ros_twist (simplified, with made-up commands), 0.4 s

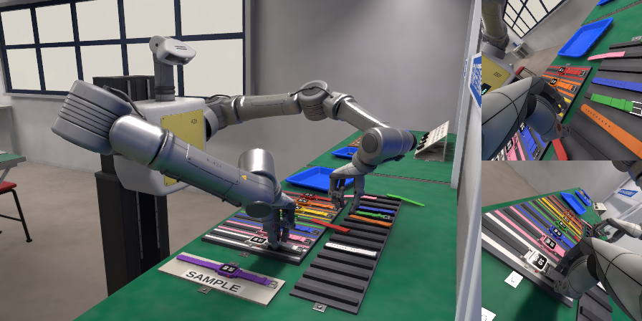R 520 -167 26, 10 0 -100, 1 100 0, 16, tips 16 34 134, 25 65 135, 7 66 135, -11 47 60. L 626 83 51, -2 -2 -100, 85 -52 0, 31, tips 15 -26 134, 26 -74 136, 7 -73 135, -11 -44 71. Base. Camera 850 -956 444, -47 85 -24, 88 48 -1

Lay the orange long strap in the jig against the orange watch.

right_twist: {linear: {x: 0.000, y: 0.000, z: 0.000}, angular: {x: 0.00, y: 0.00, z: 0.00}}
right_gripper: {position: 0.001}
right_thumb: {thumb_x: 0.000, thumb_y: 0.000, thumb_z: 0.000}
right_index: {index_x: 0.000, index_y: 0.000, index_z: 0.000}
right_middle: {middle_x: 0.000, middle_y: 0.000, middle_z: 0.000}
right_ring: {ring_x: 0.000, ring_y: 0.000, ring_z: 0.000}
left_twist: {linear: {x: 0.133, y: 0.038, z: 0.000}, angular: {x: 0.01, y: 0.01, z: -1.71}}
left_gripper: {position: 0.029}
left_thumb: {thumb_x: 0.000, thumb_y: 0.000, thumb_z: 0.000}
left_index: {index_x: 0.000, index_y: 0.000, index_z: 0.000}
left_middle: {middle_x: 0.001, middle_y: -0.003, middle_z: 0.000}
left_ring: {ring_x: 0.000, ring_y: 0.003, ring_z: 0.001}
cmd_vel: {linear: {x: 0.000, y: 0.000}, angular: {z: 0.000}}
